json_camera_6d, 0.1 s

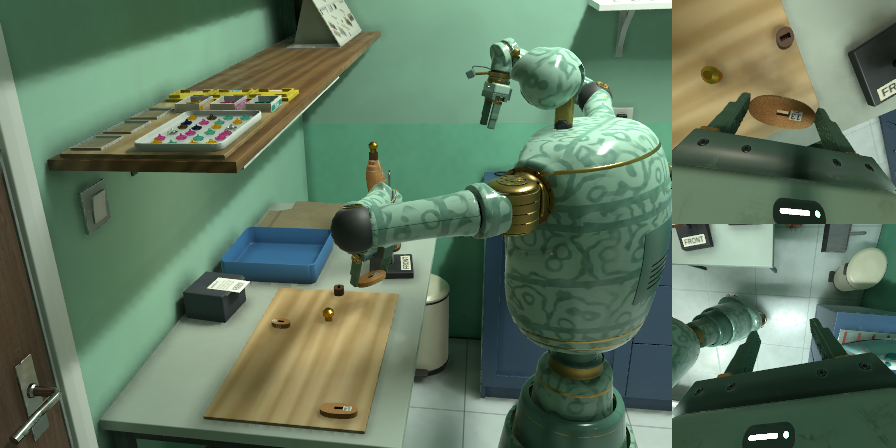R 460 -307 2058, -18 94 28, -8 -29 95, 70. L 82 124 1667, -12 83 54, 75 -28 59, 89. Base. Camera 843, -5 -92 -38
{"right": {"position": [0.460, -0.307, 2.058], "rotation": [-0.980, -0.154, -0.127, -0.077, -0.294, 0.953], "gripper": 0.070}, "left": {"position": [0.082, 0.124, 1.667], "rotation": [-0.648, -0.477, 0.594, 0.753, -0.282, 0.595], "gripper": 0.089}, "base": [0.000, 0.000, 0.000]}

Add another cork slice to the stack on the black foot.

{"right": {"position": [0.460, -0.307, 2.059], "rotation": [-0.980, -0.154, -0.127, -0.077, -0.294, 0.953], "gripper": 0.070}, "left": {"position": [0.085, 0.065, 1.673], "rotation": [-0.413, -0.516, 0.751, 0.910, -0.195, 0.366], "gripper": 0.085}, "base": [0.000, 0.000, 0.000]}
